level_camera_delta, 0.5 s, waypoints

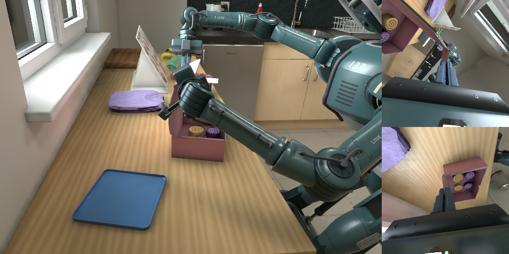R -10 300 1074, -4 91 -42, 100 0 -9, 3. L -5 241 799, -12 9 99, -46 -89 2, 3. Base. Camera 488, 2 43 90, 100 -4 0

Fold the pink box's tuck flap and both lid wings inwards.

R501501500500498500501 L500530500508511593501 B500500500
